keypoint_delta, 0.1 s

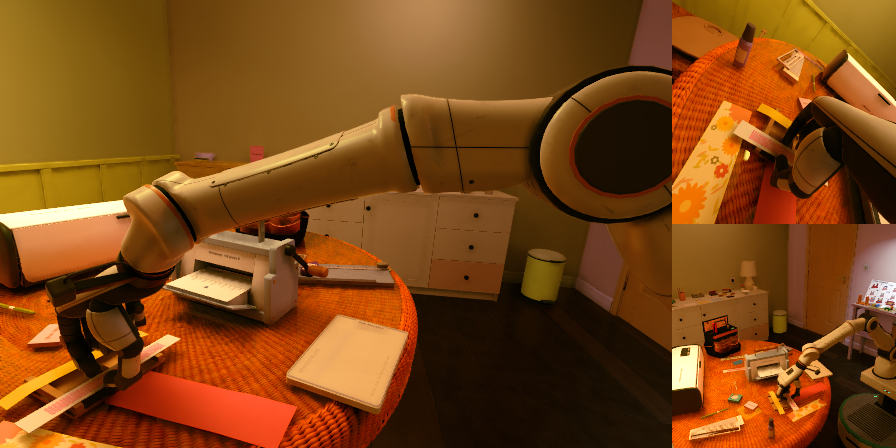R -316 349 419, 0 100 0, -91 0 42, 10, tips 24 42 155, 25 85 158, 9 62 96, -14 58 86, -30 57 77. Base. Camera 363, 1 24 97, 100 -5 0

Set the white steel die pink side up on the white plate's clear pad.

R501491498490500505509500496t500506498i501496498m500499501r500500501l501500502 B500500500
